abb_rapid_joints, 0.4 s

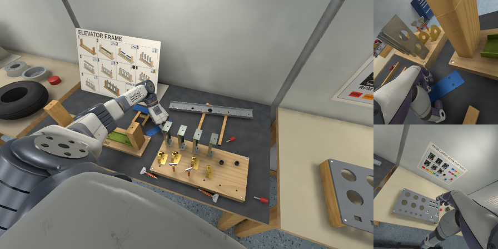R joints 117 89 -67 107 -86 103 -161, 392 -470 556, 0 0 -100, 100 0 0, 96, tips 15 -12 123, 21 106 124, 4 106 125, -13 107 122, -28 104 102. L joints 34 45 -32 45 87 -94 -126, 465 453 -3, 0 0 -100, 31 95 0, 29, tips 16 -16 107, 16 -77 107, 6 -44 75, -10 -40 66, -22 -39 60. Torso joints 854. Base. Camera 113 42 699, 51 34 -79, 56 -83 0
T_ROB_R: MoveAbsJ [117.5,88.9,-67.4,107.1,-86.3,102.6,-161.5], vmax, fine, tool0;
T_ROB_R: g_MoveTo 96.0;
T_ROB_R: Set_thumb [15.0,-12.0,123.1];
T_ROB_R: Set_index [21.1,105.6,124.2];
T_ROB_R: Set_middle [4.0,106.3,125.3];
T_ROB_R: Set_ring [-12.5,106.7,121.6];
T_ROB_R: Set_little [-28.1,104.4,102.2];
T_ROB_L: MoveAbsJ [33.9,44.9,-31.8,45.0,86.6,-93.8,-125.9], vmax, fine, tool0;
T_ROB_L: g_MoveTo 29.2;
T_ROB_L: Set_thumb [15.9,-16.5,107.1];
T_ROB_L: Set_index [16.2,-77.5,107.5];
T_ROB_L: Set_middle [6.4,-43.8,74.6];
T_ROB_L: Set_ring [-9.9,-40.1,66.4];
T_ROB_L: Set_little [-21.6,-39.0,60.0];
Set_torso [854.3];
Set_base [0.0,0.0,0.0];

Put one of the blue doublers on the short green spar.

T_ROB_L: MoveAbsJ [33.9,44.8,-31.8,44.8,86.5,-93.7,-126.1], vmax, fine, tool0;
T_ROB_L: g_MoveTo 20.7;
T_ROB_L: Set_thumb [16.8,-22.4,106.1];
T_ROB_L: Set_index [16.2,-72.5,107.5];
T_ROB_L: Set_middle [6.6,-43.8,74.1];
T_ROB_L: Set_ring [-10.1,-40.1,66.2];
T_ROB_L: Set_little [-20.9,-39.1,59.4];
Set_base [0.0,0.1,0.0];
